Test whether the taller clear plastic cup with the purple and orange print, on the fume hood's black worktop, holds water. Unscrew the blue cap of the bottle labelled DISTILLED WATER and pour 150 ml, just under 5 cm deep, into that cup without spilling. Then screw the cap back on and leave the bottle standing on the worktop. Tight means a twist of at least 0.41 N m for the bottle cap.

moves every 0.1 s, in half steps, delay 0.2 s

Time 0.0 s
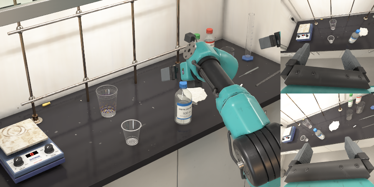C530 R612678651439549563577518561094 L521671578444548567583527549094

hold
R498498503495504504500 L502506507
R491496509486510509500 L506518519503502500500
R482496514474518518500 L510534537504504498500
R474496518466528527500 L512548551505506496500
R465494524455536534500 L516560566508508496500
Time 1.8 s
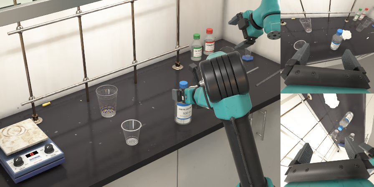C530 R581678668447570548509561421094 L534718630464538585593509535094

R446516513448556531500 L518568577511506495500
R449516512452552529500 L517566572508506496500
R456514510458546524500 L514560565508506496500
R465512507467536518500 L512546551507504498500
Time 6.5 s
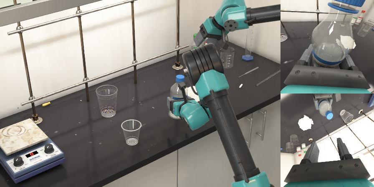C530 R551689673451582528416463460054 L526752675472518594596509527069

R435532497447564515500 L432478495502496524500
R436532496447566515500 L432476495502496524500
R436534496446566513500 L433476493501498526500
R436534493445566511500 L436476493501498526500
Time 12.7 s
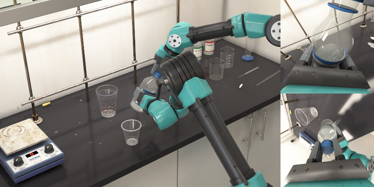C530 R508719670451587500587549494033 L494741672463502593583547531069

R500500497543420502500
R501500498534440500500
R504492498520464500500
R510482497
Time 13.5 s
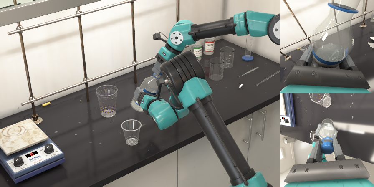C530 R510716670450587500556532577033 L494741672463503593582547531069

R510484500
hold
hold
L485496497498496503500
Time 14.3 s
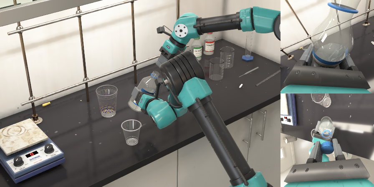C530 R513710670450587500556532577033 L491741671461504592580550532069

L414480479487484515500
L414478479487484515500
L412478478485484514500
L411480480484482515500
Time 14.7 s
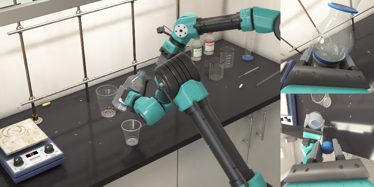C530 R513710670450587500556532577033 L474737667451508587572560535069

L413478481485484517500
L411478480487484515500
L414480479487484515500
L413486486484484518500
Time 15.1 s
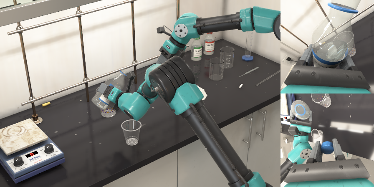C530 R513710670450587500556532577033 L454732663439511579559572536069

L417494501483486520500
L431512526483490520500
L452528549485496521500
L468534554487498518500
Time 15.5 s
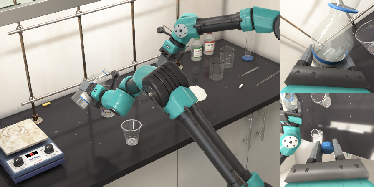C530 R513710670450587500556532577033 L435729660429511570545583533069

L479530546489498515500
L488522536492500511500
L494516525494500508500
R500500500 L498506513
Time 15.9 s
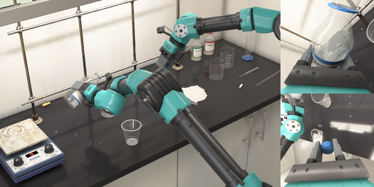C530 R513710670450587500556532577033 L427736670426509567533591525069

hold
hold
hold
L500500500
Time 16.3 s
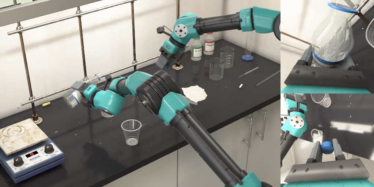C530 R513710670450587500556532577033 L425738674426508567530593522069

hold
hold
hold
hold
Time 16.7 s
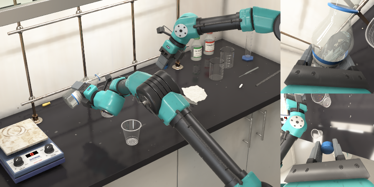C530 R513710670450587500556532577033 L425738674426508567530593522069

hold
hold
hold
hold
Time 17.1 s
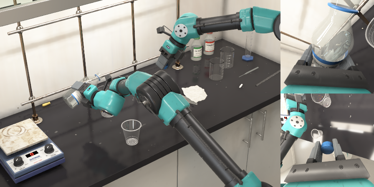C530 R513710670450587500556532577033 L425738674426508567530593522069

L500502497496500509500
L500504493489502515500
L499506494488502516500
L498502496488500516500
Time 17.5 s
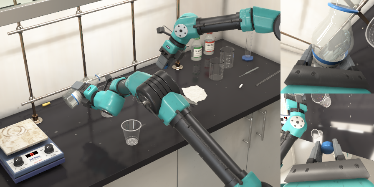C530 R513710670450587500556532577033 L425738674426507567528594521069

L498502499487500518500
L498498499488500516500
L500496500491500513500
L500492500493500512500
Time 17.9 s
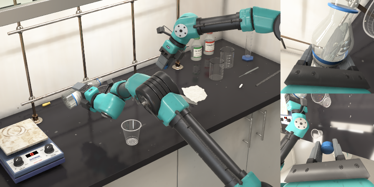C530 R513710670450587500556532577033 L425739673425504566516598512069

L500492500495500511500
L500492500493500510500
L500492500494500508500
L500494500495500506500
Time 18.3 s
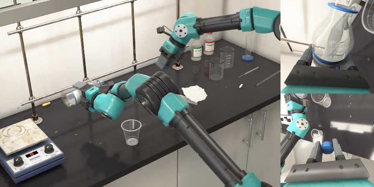C530 R513710670450587500556532577033 L425738673425502566507600505069

hold
L502496501499500502500
hold
L500498500499500502500
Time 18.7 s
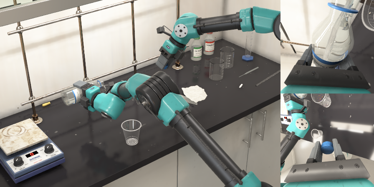C530 R513710670450587500556532577033 L425737673425501566502600502069

hold
L500498500
L500498500499500502500
hold
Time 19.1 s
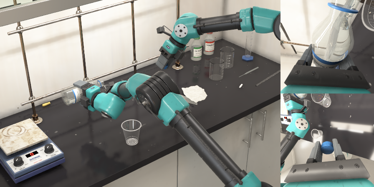C530 R513710670450587500556532577033 L425737673425501566501600501069

L500498500
L500498500500500503500
L500496500
L500498500499500502500
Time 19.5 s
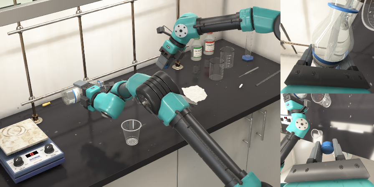C530 R513710670450587500556532577033 L425737673425501566501600500069

hold
L502498501499500502500
hold
L500498500499500502500
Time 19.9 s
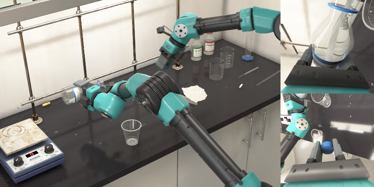C530 R513710670450587500556532577033 L425737673425500566499600500069

L500498500
hold
L500498500499500502500
L500498500
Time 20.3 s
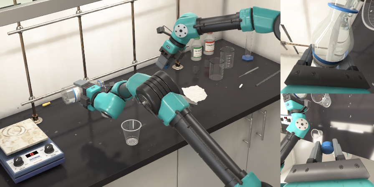C530 R513710670450587500556532577033 L425736673425500566498600499069

L500498500499500502500
L500498500
L500496500499500502500
hold
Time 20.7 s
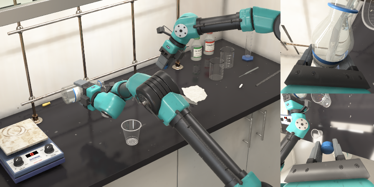C530 R513710670450587500556532577033 L425736673425499566497600498069

L500498500499500502500
hold
hold
L502498501
